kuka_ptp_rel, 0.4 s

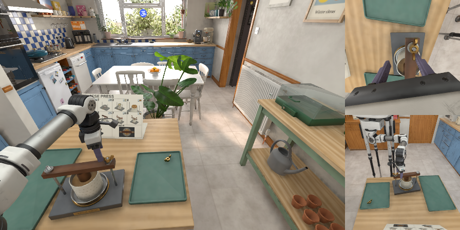R joints -85 97 84 87 83 96 56, 664 367 227, 0 -1 -100, -85 -52 1, 67. Torso joints 679. Base. Camera 258 11 692, 84 11 -53, 13 -99 0

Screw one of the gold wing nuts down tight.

PTP_REL {A1 4.50, A2 0.22, A3 0.48, A4 -2.61, A5 0.04, A6 -0.16, A7 -1.85}
GRIP(66.4)
